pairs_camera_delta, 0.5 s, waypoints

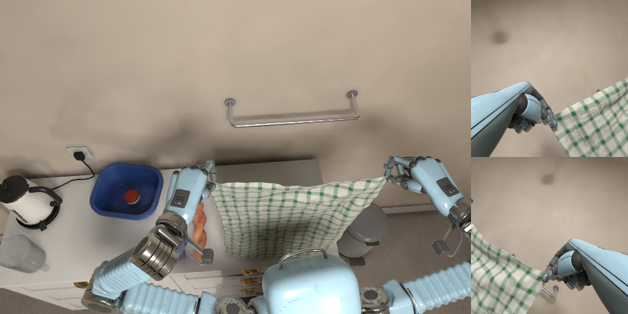R 376 45 835, -29 19 94, -31 -95 10, 0, tips 19 83 125, 19 94 128, 6 69 79, -10 65 58, -22 62 51. L -57 60 839, 29 15 95, -17 98 -10, 0, tips 17 -79 126, 18 -94 128, 7 -71 80, -9 -65 57, -22 -62 51. Camera 2232, -2 -52 -86

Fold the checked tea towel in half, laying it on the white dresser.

R: position x=+0 y=+9 z=-11 rotation rx=+0.0 ry=+0.0 rz=+0.0 grip=+1 thumb thumb_x=-1 thumb_y=+17 thumb_z=-8 index index_x=+4 index_y=-23 index_z=-10 middle middle_x=+1 middle_y=-1 middle_z=-4 ring ring_x=+0 ring_y=+0 ring_z=+0 little little_x=+1 little_y=+0 little_z=+0 | L: position x=+2 y=+22 z=-18 rotation rx=-0.1 ry=+0.0 rz=+0.1 thumb thumb_x=+1 thumb_y=-19 thumb_z=-8 index index_x=+4 index_y=+21 index_z=-9 middle middle_x=+0 middle_y=+1 middle_z=-3 ring ring_x=+0 ring_y=+0 ring_z=+0 little little_x=+0 little_y=+0 little_z=+0
